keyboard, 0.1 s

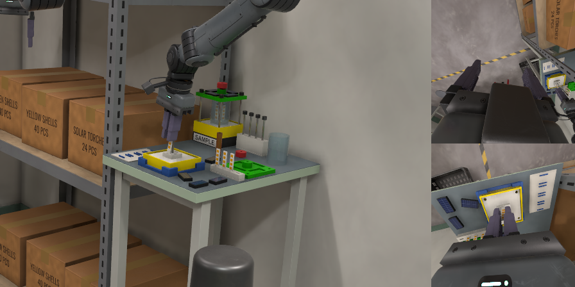R -85 463 1818, -11 99 12, -69 -17 71, 11. L -532 267 1931, 0 100 0, 97 0 24, 94. Base. Camera 1339, 2 25 97, 100 -8 0

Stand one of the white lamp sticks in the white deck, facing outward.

R> a2 f1 w2 k2 l2 x4
